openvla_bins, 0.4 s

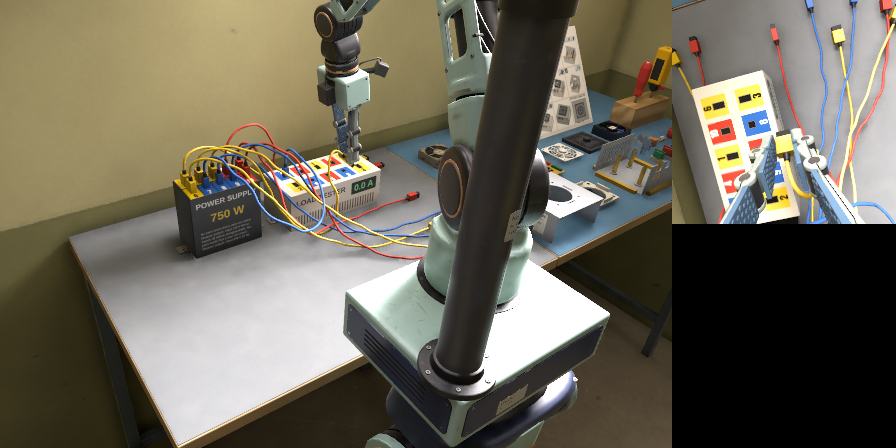R 26 -154 1221, 8 76 64, 57 49 -65, 20. Base. Camera 717, 4 -83 -55

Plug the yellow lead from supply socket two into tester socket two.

91 125 122 96 101 165 19 128 128 128
